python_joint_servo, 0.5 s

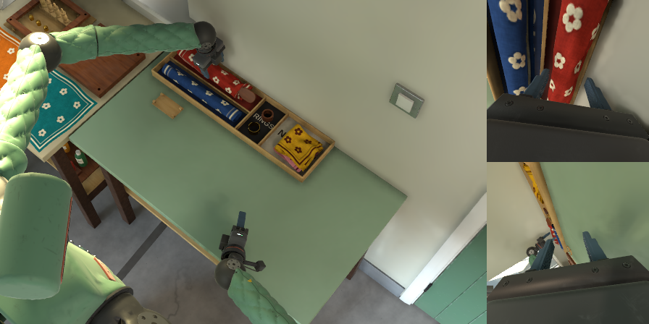R joints 39 57 -87 133 -22 -47 0, 561 -103 76, 77 48 -42, -45 -7 -89, 56. L joints 75 41 -93 73 76 -65 -55, 958 345 62, 19 0 -98, 98 0 19, 68. Torso joints 735. Base. Camera 16 -562 1809, 36 30 -88, 64 -77 0
right.servo_j([0.686, 1.001, -1.514, 2.323, -0.388, -0.824, -0.004])
right.gripper.move(0.056)
left.servo_j([1.309, 0.724, -1.619, 1.270, 1.329, -1.131, -0.966])
left.gripper.move(0.068)
torso.move(0.735)
base.move(0.000, 0.000, 0.000)

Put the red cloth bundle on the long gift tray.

left.servo_j([1.301, 0.749, -1.604, 1.254, 1.341, -1.128, -1.014])
